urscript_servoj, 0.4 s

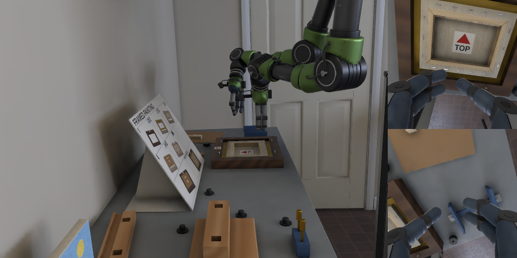R joints 30 12 80 38 -105 76, 482 -381 123, 0 0 -100, -17 -99 0, 32, tips 0 -25 145, 12 24 147, -12 24 146. L joints -47 -1 96 22 -61 145, 344 -122 122, 1 0 -100, 22 -98 0, 14, tips 0 15 143, 12 -17 145, -12 -17 145. Torso joints 835. Base. Camera 160 1282 476, 29 -92 -24, -96 -29 -6
servoj([0.5270, 0.2149, 1.3902, 0.6683, -1.8295, 1.3205]) # right
rq_move(191) # right
set_thumb([0.000, -0.025, 0.145]) # right
set_index([0.012, 0.024, 0.147]) # right
set_middle([-0.012, 0.024, 0.146]) # right
servoj([-0.8244, -0.0225, 1.6784, 0.3782, -1.0567, 2.5328]) # left
rq_move(226) # left
set_thumb([0.000, 0.015, 0.143]) # left
set_index([0.012, -0.017, 0.145]) # left
set_middle([-0.012, -0.017, 0.145]) # left
set_torso([0.835])
set_base([0.000, 0.000, 0.0000])

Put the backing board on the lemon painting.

servoj([0.5258, 0.2052, 1.4096, 0.6685, -1.8345, 1.3260]) # right
set_thumb([0.000, -0.024, 0.145]) # right
set_index([0.012, 0.023, 0.147]) # right
set_middle([-0.012, 0.023, 0.146]) # right
servoj([-0.8272, -0.0327, 1.6926, 0.3762, -1.0566, 2.5362]) # left
rq_move(205) # left
set_thumb([0.000, 0.021, 0.146]) # left
set_index([0.012, -0.021, 0.147]) # left
set_middle([-0.012, -0.020, 0.147]) # left
set_base([0.083, -0.026, 0.1427])
